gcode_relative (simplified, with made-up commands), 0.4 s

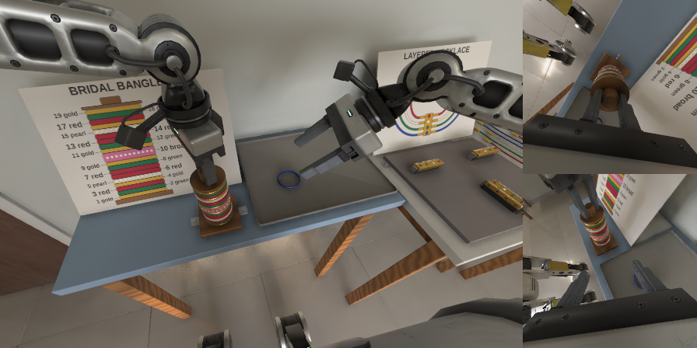R 380 -155 187, 14 69 -71, 98 -20 0, 79. L 391 38 169, 0 0 -100, 90 43 0, 28. Base. Head -11 48. Camera 117 -16 453, 65 -13 -75, -20 -98 0

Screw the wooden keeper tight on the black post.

T2 G91 G1 X0.0 Y0.0 Z0.0 A-0.1 B-0.1 C-46.3 S15.3
